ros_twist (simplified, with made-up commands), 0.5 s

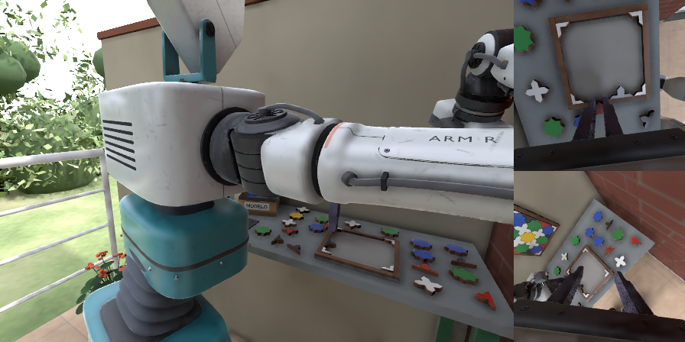R 433 -362 252, 41 23 -88, -56 -70 -44, 70. L 498 -100 53, -2 0 -100, -96 -30 1, 15. Base. Camera -179 -454 390, 67 71 -22, 73 -69 2

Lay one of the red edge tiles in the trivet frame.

right_twist: {linear: {x: 0.000, y: 0.000, z: 0.000}, angular: {x: 0.00, y: 0.00, z: 0.00}}
right_gripper: {position: 0.070}
left_twist: {linear: {x: 0.016, y: -0.032, z: -0.013}, angular: {x: 0.00, y: 0.01, z: -0.01}}
left_gripper: {position: 0.000}
cmd_vel: {linear: {x: 0.000, y: 0.000}, angular: {z: 0.000}}
